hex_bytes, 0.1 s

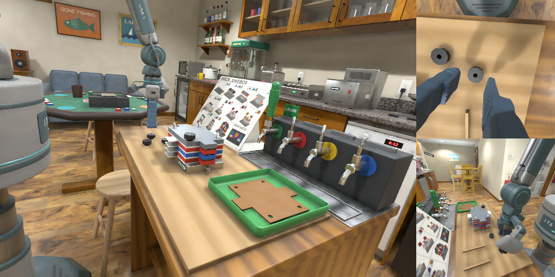R -200 225 836, 0 100 0, -26 0 96, 41. Camera 295, 3 30 95, 99 -10 0

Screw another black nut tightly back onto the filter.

8007FF8008008008008A1
